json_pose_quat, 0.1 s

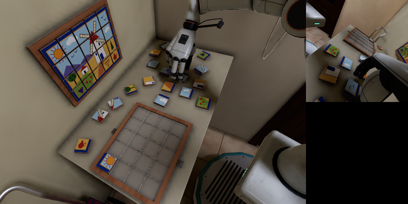R 626 -91 884, 0 0 -100, -17 99 0, 67, tips 21 22 177, 34 110 178, 9 110 178, -14 57 93, -31 56 84. Base. Camera 291 413 1437, 46 -39 -79, -72 -69 -8
{"arm": {"position": [0.626, -0.091, 0.884], "rotation": [0.001, 0.084, -0.996, 0.002], "gripper": 0.067, "thumb": [0.021, 0.022, 0.177], "index": [0.034, 0.110, 0.178], "middle": [0.009, 0.110, 0.178], "ring": [-0.014, 0.057, 0.093], "little": [-0.031, 0.056, 0.084]}, "base": [0.000, 0.000, 0.000]}

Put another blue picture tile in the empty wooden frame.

{"arm": {"position": [0.625, -0.090, 0.883], "thumb": [0.022, 0.022, 0.177], "little": [-0.030, 0.056, 0.084]}}
